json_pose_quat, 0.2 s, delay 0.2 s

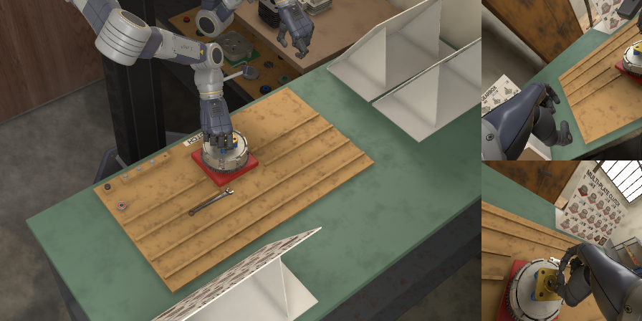R 462 -54 109, 3 -1 -100, 92 -39 3, 0, tips 18 35 106, 21 55 108, 6 45 62, -10 43 56, -22 42 51. L 362 259 202, 0 0 -100, -100 -1 0, 24, tips 16 -20 106, 16 -74 108, 6 -44 74, -10 -40 66, -22 -39 59. Base. Camera 1306 -699 1303, -49 42 -76, 61 79 3
{"right": {"position": [0.462, -0.054, 0.109], "rotation": [0.014, 0.834, 0.551, 0.011], "gripper": 0.000, "thumb": [0.018, 0.035, 0.106], "index": [0.021, 0.055, 0.108], "middle": [0.006, 0.045, 0.062], "ring": [-0.010, 0.043, 0.056], "little": [-0.022, 0.042, 0.051]}, "left": {"position": [0.362, 0.259, 0.202], "rotation": [0.001, -0.709, 0.705, -0.002], "gripper": 0.024, "thumb": [0.016, -0.020, 0.106], "index": [0.016, -0.074, 0.108], "middle": [0.006, -0.044, 0.074], "ring": [-0.010, -0.040, 0.066], "little": [-0.022, -0.039, 0.059]}, "base": [0.000, 0.000, 0.000]}

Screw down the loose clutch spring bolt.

{"right": {"position": [0.460, -0.052, 0.108], "rotation": [0.013, 0.955, 0.295, 0.004], "thumb": [0.020, 0.043, 0.102], "index": [0.021, 0.047, 0.103], "ring": [-0.010, 0.043, 0.055]}, "left": {"position": [0.363, 0.259, 0.202], "ring": [-0.010, -0.041, 0.066], "little": [-0.021, -0.039, 0.060]}}
